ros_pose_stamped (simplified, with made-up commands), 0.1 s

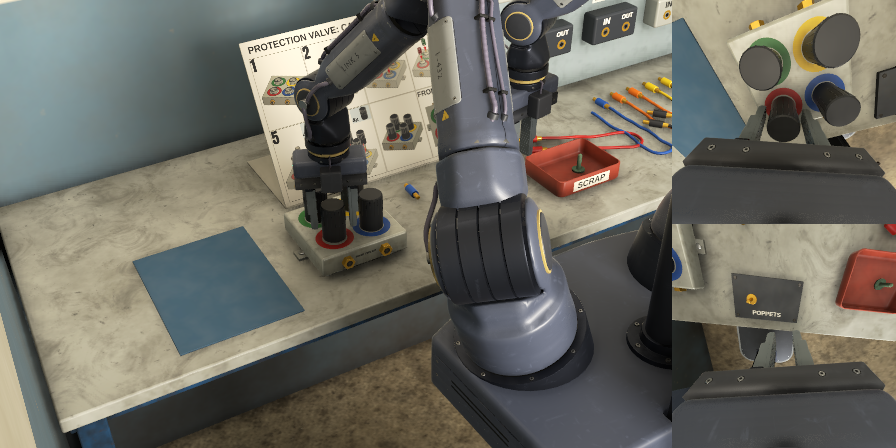R 399 -118 154, 0 0 -100, 15 -99 0, 24. L 490 174 79, 0 0 -100, -43 -90 1, 50. Base. Camera -525 679 860, 73 -37 -57, -48 -88 -5
right_pose: {position: {x: 0.3989, y: -0.1184, z: 0.1538}, orientation: {x: 0.997, y: 0.077, z: -0.002, w: 0.000}}
right_gripper: {position: 0.0237}
left_pose: {position: {x: 0.4905, y: 0.1744, z: 0.0792}, orientation: {x: 0.976, y: -0.219, z: -0.002, w: 0.002}}
left_gripper: {position: 0.0503}
base: {forward: 0.0000, left: 0.0000, turn_left: 0.000}

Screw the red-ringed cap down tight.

right_pose: {position: {x: 0.3990, y: -0.1185, z: 0.1539}, orientation: {x: 0.997, y: 0.077, z: -0.002, w: 0.000}}
left_pose: {position: {x: 0.4906, y: 0.1752, z: 0.0791}, orientation: {x: 0.995, y: -0.096, z: 0.000, w: -0.002}}
left_gripper: {position: 0.0103}
